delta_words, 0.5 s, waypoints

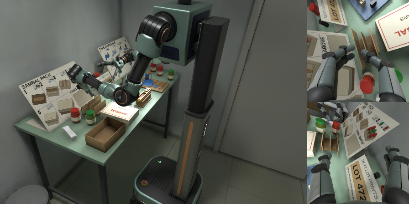R -303 660 1404, -72 35 -60, -69 -42 58, 126, tips 0 -75 146, 12 74 147, -12 74 147. L -354 689 1161, 9 82 56, 67 37 -65, 15, tips 0 16 145, 12 -15 147, -12 -15 147. Base. Camera 847, 3 54 84, 100 -6 0

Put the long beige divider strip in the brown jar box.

R right 0 tipaway 0 L left 13 down 30 away 46 tipnear 7 ccw 18 tipright 22 close 1t500501500i500500500m500500500 B500500500
